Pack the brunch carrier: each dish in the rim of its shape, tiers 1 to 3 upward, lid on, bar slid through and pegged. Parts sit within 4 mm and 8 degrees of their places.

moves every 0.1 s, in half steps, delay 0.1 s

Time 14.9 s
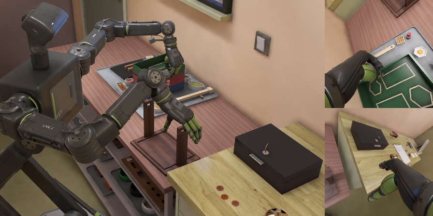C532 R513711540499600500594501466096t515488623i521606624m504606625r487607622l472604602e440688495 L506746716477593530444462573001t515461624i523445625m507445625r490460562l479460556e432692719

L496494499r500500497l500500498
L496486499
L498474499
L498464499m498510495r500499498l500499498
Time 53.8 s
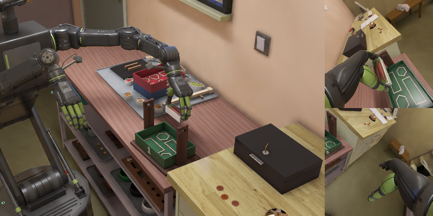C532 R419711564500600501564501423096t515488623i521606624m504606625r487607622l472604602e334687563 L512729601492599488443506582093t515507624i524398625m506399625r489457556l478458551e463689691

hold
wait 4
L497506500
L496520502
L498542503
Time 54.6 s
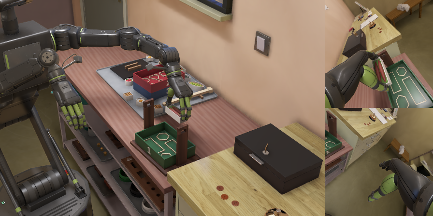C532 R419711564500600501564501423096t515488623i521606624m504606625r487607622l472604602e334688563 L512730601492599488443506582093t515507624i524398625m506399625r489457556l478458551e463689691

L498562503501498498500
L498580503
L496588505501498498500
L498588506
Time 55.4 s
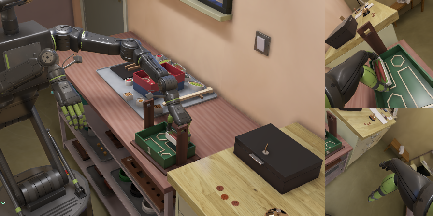C532 R419711564500600501564501423096t515488623i521606624m504606625r487607622l472604602e334687563 L513763602494599489442506582093t515507624i524398625m506399625r489457556l478458551e462703691

L497508500
L497500500
hold
hold
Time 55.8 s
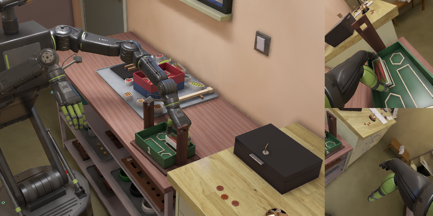C532 R419711564500600501564501423096t515488623i521606624m504606625r487607622l472604602e334688563 L513766602495599489442506581093t515507624i524398625m506399625r489457556l478458551e462705691

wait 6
L497500500
L497506500
L496512502
L496514502
L497510500
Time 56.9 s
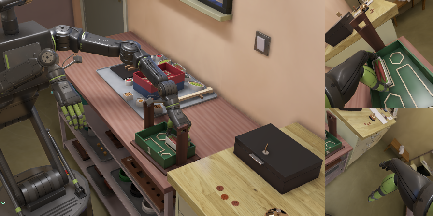C532 R419711564500600501564501423096t515488623i521606624m504606625r487607622l472604602e334688563 L513768602495599489442506581093t515507624i524398625m506399625r489457556l478458551e462706690

L496504499
hold
hold
hold
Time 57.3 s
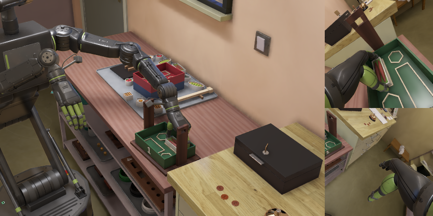C532 R419711564500600501564501423096t515488623i521606624m504606625r487607622l472604602e334688563 L513770602495599489442506581093t515507624i524398625m506399625r489457556l478458551e462707690

hold
hold
L499498502
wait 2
Lt500488502i500507502m500506500
Lt500496501i500502501m500502500
Lt500501500i500499500m500499500
Lt500503500i500498500m500497501
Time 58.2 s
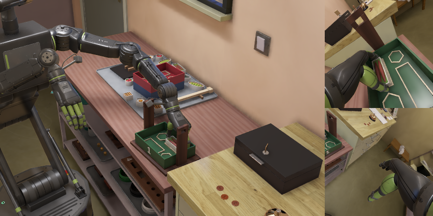C532 R419711564500600501564501423096t515488623i521606624m504606625r487607622l472604602e334688563 L513770602495599489442506581096t515509624i524397625m506398625r489457556l478458551e462707690

Lt500504499i500496499m500496500
Lt500504499m500496500r500501502l501502502
Lr500502506l500501503
Lt500501500i500501500r500501504l501502506
Lt500499500m500497499r500501503l500501503
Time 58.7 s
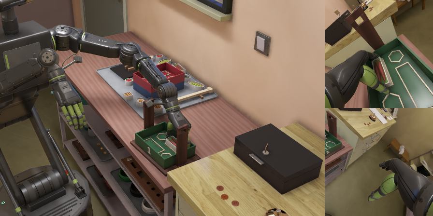C532 R419711564500600501564501423096t515488623i521606624m504606625r487607622l472604602e334688563 L513770603495599489442506581096t515514623i524393624m506395626r490458558l478459553e462707690

Lr500500502l500500502
Lt500499500m501497499l500500502
Lr500500502
Lr500500502
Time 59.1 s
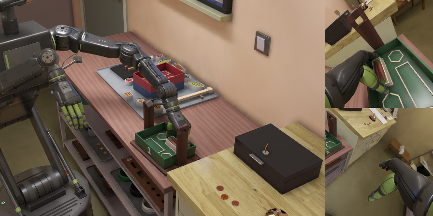C532 R419711564500600501564501423096t515488623i521606624m504606625r487607622l472604602e334688563 L513770603495599489442506581096t515512623i524394624m506394625r490459562l478460557e462707690

Lr500500502l501500502
Lr500500502
hold
Lm500497499l501501501
Lr500501501
hold
Lm500496499
hold
hold
Lm500496500
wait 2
L497496500500502500500m500496499
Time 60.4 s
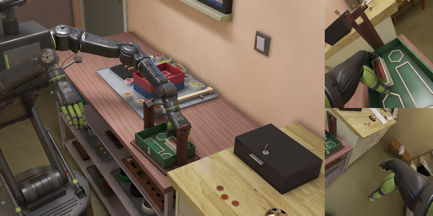C532 R419711564500600501564501423096t515488623i521606624m504606625r487607622l472604602e334688563 L513770603495599489442506581096t515512623i524394624m506394626r490460566l479461560e462707690

hold
hold
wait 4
L494496501
hold
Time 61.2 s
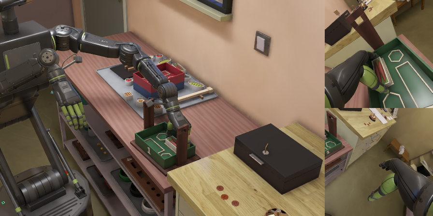C532 R419711564500600501564501423096t515488623i521606624m504606625r487607622l472604602e334688563 L513770603494599489442505582096t515512623i524394624m506394626r490460566l479461560e462707690

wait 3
Lm500498499
Li500501501
hold
L496494502m500498499
L496488502
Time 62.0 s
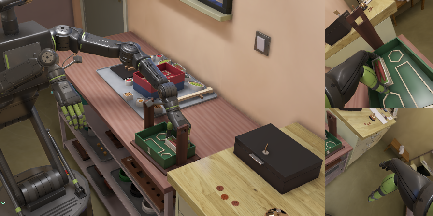C532 R419711564500600501564501423096t515488623i521606624m504606625r487607622l472604602e334688563 L512770603494599489442505582096t515512623i524393624m506393625r490460566l479461560e462707690

L495480504m500499499
L496462502500500497500
L496450502
L496454502m500501501
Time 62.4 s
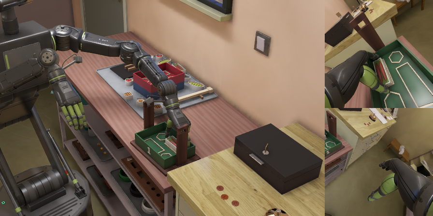C532 R419711564500600501564501423096t515488623i521606624m504606625r487607622l472604602e334688563 L512766603495599489442506582096t515512623i524395624m506392624r490460566l479461560e462705692

L497466500m500502501
hold
L497494500
hold
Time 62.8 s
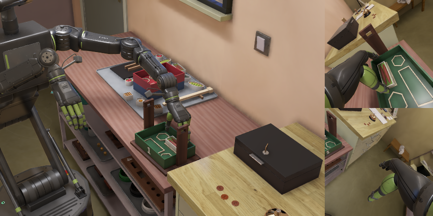C532 R419711564500600501564501423096t515488623i521606624m504606625r487607622l472604602e334688563 L512759603495599489442506582096t515512623i524395624m506393625r490460566l479461560e463702693

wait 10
Li499499500m500503500
Li497499500m499519498
Li494500499m499547483
Li493500499m500557459
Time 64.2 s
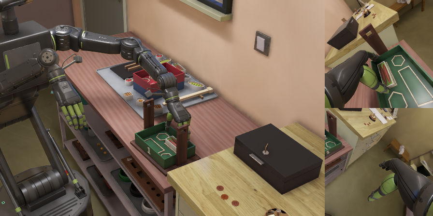C532 R419711564500600501564501423096t515488623i521606624m504606625r487607622l472604602e334688563 L512759603495599489442506582096t515512623i522394624m506405624r490460566l479461560e463702693

Li494500499m501542454
Lm501517466
Li499500500
hold
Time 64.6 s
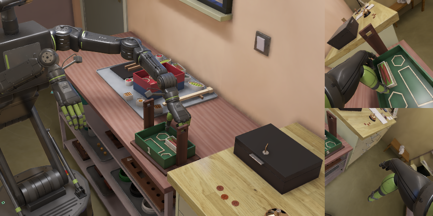C532 R419711564500600501564501423096t515488623i521606624m504606625r487607622l472604602e334688563 L512759603495599489442506582071t515512623i515395623m506456577r490460566l479461560e463702693

hold
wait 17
L498494513500496500500t500489502i500510502
L500492527499492502500t500482502i500519502
L502488551499488502500
